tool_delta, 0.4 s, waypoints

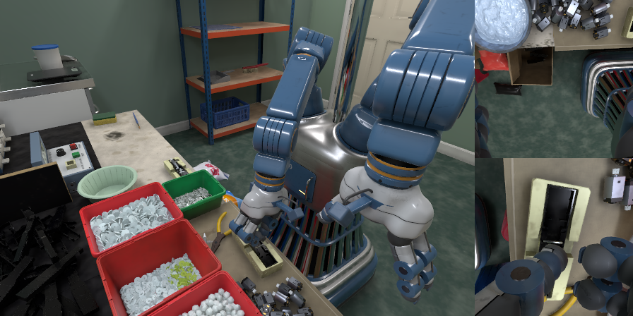R 49 447 419, -10 98 -18, -81 -18 -55, 6, tips 0 -1 114, 15 27 95, -15 28 95. L 179 301 264, 0 100 0, -55 0 83, 115, tips 0 72 116, 15 -71 117, -15 -71 117. Camera 510, 0 52 85, 100 1 0

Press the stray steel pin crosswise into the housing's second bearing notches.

R500507511523504514500t500501500i500500500m500499500 L500500500
